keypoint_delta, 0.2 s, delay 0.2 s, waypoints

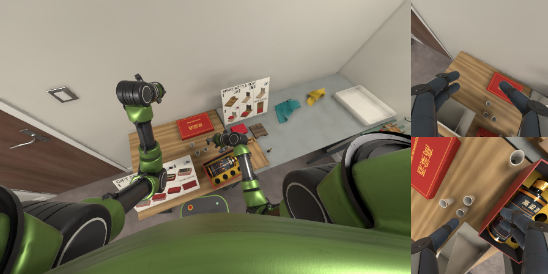R 59 810 367, -17 98 12, 88 21 -42, 72, tips 0 -45 145, 12 44 146, -12 44 146. L -250 486 450, -40 82 40, 71 0 71, 70, tips 0 44 145, 12 -43 146, -12 -42 147. Base. Camera 1783, 0 88 47, 100 0 0

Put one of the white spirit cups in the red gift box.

R462540535550521436503490527t500519500i500481500m500482500 L500500500503500504497500497t500500500i500500500m500500500 B500500501
